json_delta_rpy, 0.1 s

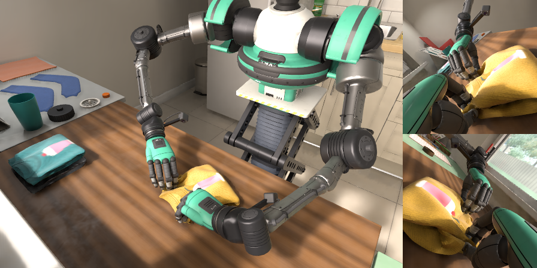R 516 -65 19, 22 36 -91, 47 78 42, 0, tips 17 45 121, 22 60 126, 4 60 125, -12 54 122, -28 57 110. L 556 57 19, -6 -42 -90, 11 90 -43, 0, tips 17 -44 121, 21 -59 126, 4 -57 125, -13 -53 122, -28 -55 109. Base. Camera 874 333 563, -64 -51 -58, -63 78 0

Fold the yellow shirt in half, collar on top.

{"right": {"position": {"x": -0.3, "y": 0.2, "z": 1.7}, "thumb": {"thumb_x": -0.4, "thumb_y": 1.0, "thumb_z": -0.6}}, "left": {"position": {"x": 0.1, "y": 0.0, "z": 1.9}, "index": {"index_x": 0.6, "index_y": 1.1, "index_z": 0.1}, "ring": {"ring_x": 0.0, "ring_y": 1.1, "ring_z": 0.1}, "little": {"little_x": -0.1, "little_y": 1.2, "little_z": 0.0}}}
